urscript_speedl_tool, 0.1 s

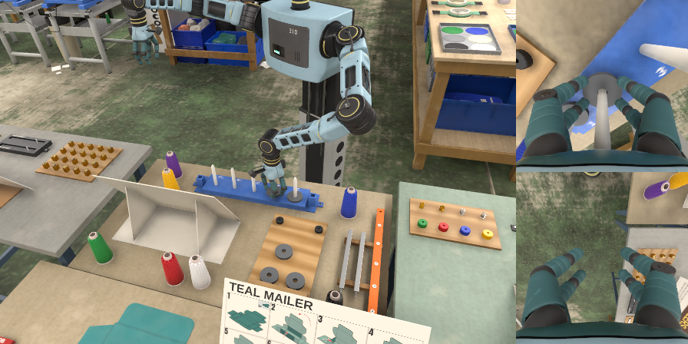R -484 558 1429, 0 100 0, -29 0 -96, 49, tips 19 -33 131, 19 33 131, -19 33 131, -19 -33 131. L -3 921 998, 1 100 0, -42 0 91, 38, tips 18 28 131, 19 -26 131, -19 -27 131, -19 28 131. Base. Camera 968, -4 64 77, 100 7 0

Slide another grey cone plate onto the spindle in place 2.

speedl(in_tool([0.000, 0.000, 0.000, 0.00, 0.00, 0.00]), a=5) # right
rq_move(142) # right
set_thumb([0.000, 0.000, 0.000]) # right
set_index([0.000, 0.000, 0.000]) # right
set_middle([0.000, 0.000, 0.000]) # right
set_ring([0.000, 0.000, 0.000]) # right
speedl(in_tool([0.000, 0.001, 0.006, 0.00, 0.00, 0.00]), a=5) # left
rq_move(198) # left
set_thumb([0.000, 0.041, 0.010]) # left
set_index([0.000, -0.061, 0.010]) # left
set_middle([0.000, -0.060, 0.010]) # left
set_ring([0.000, 0.061, 0.010]) # left
set_base([0.000, 0.000, 0.00])
